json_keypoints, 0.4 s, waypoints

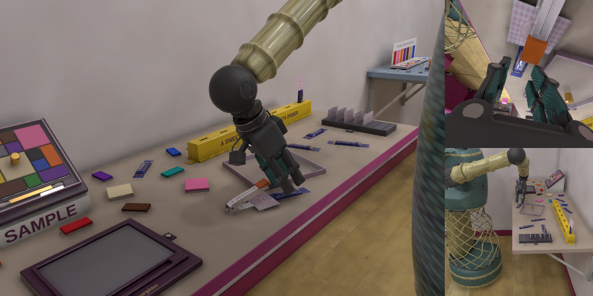R 460 117 45, 1 -49 -87, 100 3 0, 38. Base. Camera -159 508 388, 87 -35 -35, -40 -92 -5
{"arm": {"points": [458.3, 175.9, 149.5, 430.9, 116.7, 44.7, 488.9, 118.2, 44.7]}, "base": [0.0, 0.0, 0.000]}

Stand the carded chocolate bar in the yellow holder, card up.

{"arm": {"points": [458.6, 182.0, 134.2, 431.7, 122.8, 29.3, 489.7, 124.3, 29.6]}}
